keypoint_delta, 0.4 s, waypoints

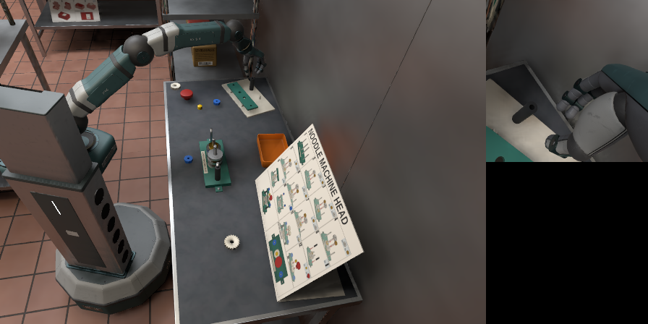R 94 755 1232, -1 100 0, 87 1 49, 33, tips 15 23 124, 24 71 126, 7 71 125. Base. Camera 883, 5 73 68, 100 -7 0

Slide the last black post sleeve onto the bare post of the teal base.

R509530537505500502496499501t500500500i500500500m500500500 B500500500
